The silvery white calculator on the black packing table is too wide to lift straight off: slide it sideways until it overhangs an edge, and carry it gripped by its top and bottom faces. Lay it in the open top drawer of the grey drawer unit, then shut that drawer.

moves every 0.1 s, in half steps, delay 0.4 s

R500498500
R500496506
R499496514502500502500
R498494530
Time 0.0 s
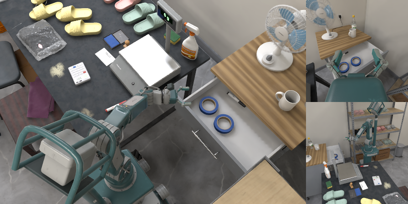C563 R540800413600507505506496400070

R497492550504502504500
R492494571504504508500
R485494589507502510500
R478496603507502510500
R471500614507502512500
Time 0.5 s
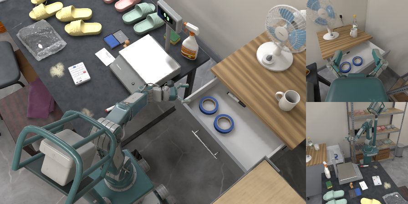C563 R540800418600508505505497400070

R463506618507502514500
R453512615505500516500
R444518609505498516500
R438522606505498516500
R430526598503498518500
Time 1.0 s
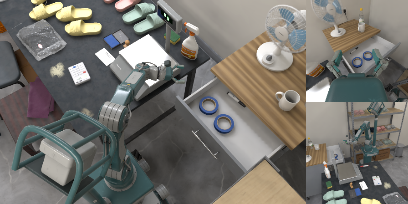C563 R534799445598518503502503400070

R423528593501496518500
R419530587501496518500
R413536583501496518500
R408538575501494520500
R404540570499492520500
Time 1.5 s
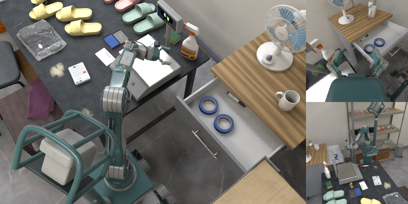C563 R517806475594533504502507400070

R402540564499492520500
R397542558497492520500
R395542550497492520500
R392544544497492518500
R392544538497490518500
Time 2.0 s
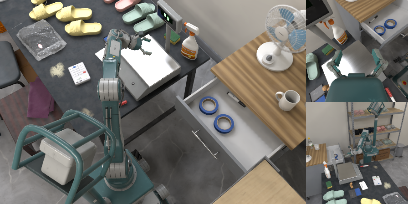C563 R492817497586550508505507400070

R390546532495488520500
R385546527495488520500
R385546521495488520500
R385546515493488520500
R384548509493486520500
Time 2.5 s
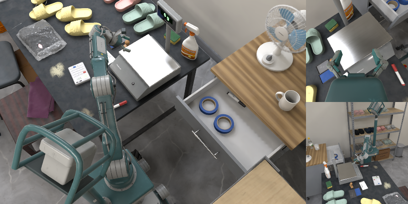C563 R463830510575565513512505401070

R384548503493486520500
R384546497493486520500
R383546491493484518500
R383546485493484518500
R389542480491484519500
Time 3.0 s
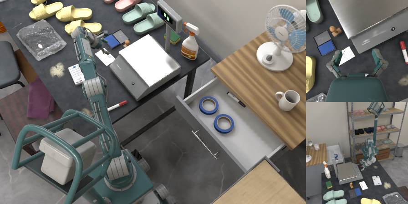C563 R431844515560578516523503403070

R399538478491484519500
R417532479493486514500
R435526482495490512500
R453518485497492510500
R469510488498496506500
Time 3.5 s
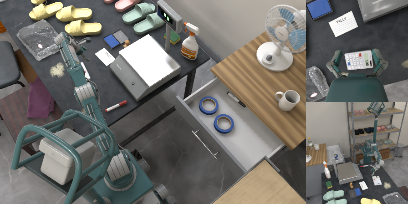C563 R399857512543589517536500407070

R483504491498498502500
hold
hold
hold
hold
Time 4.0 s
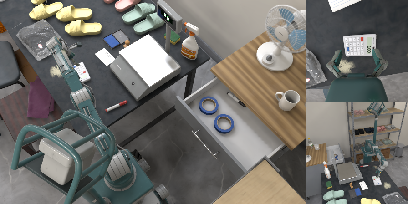C563 R384863509534593516543500410070

R504498498
R510504501
R516514503
R530530506500500502500
R541544512
R549554515
R551560515
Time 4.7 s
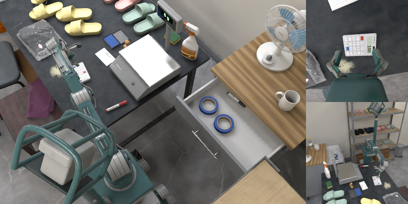C563 R384864509534593516544500410070

R545558513502498500500
R535556510
R516550503
R504544500500500502500
R500530498
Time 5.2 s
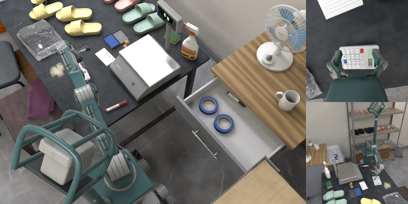C563 R395877512533593516544500410070

R500518498
R500506498
hold
hold
hold
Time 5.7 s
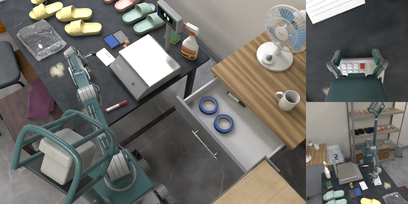C563 R399891514533593517544500410070

hold
R502494496
R502492496
hold
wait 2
R502498498
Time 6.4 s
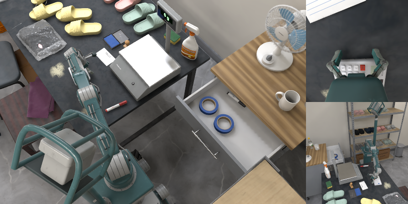C563 R399892514533593517544500410070

R502502498
R502506498
R500506498
R500506498
R500506498
R502508498500500498500
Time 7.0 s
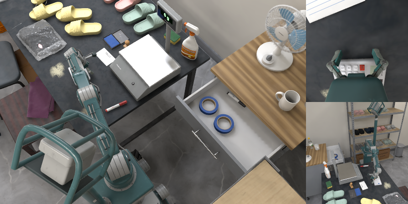C563 R399892513533593517544500410070

R502506498
R500506498
R502496498
hold
hold
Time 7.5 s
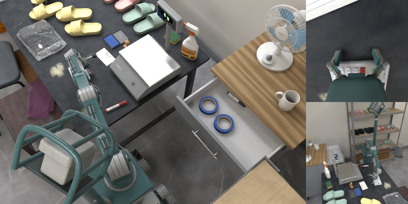C563 R399895513534593517544500410070

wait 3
R496496498
R492494496
R483494489500496502500
R473494482500492502500
R458494474500484500500
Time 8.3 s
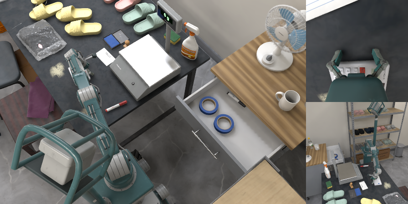C563 R399895513534593517544500410070

R450496467500478500500
R446496463500474500500
R444498461500472500500
R444498461500472500500
R444496461500472500500
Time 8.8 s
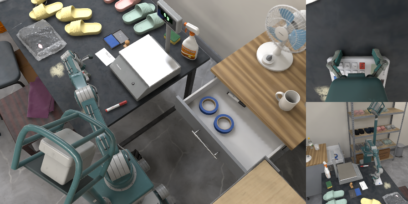C563 R393894510532593519550500413070

R444496461500472500500
R446496461500474502500
R448496461500476502500
R448496459500480500500
R452496459500488500500
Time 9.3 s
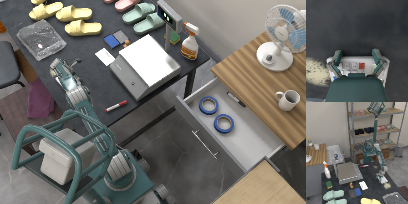C563 R377894500527593526570500429070

R460496460500494500500
R468496466
R476498473
R485498481
R491498488
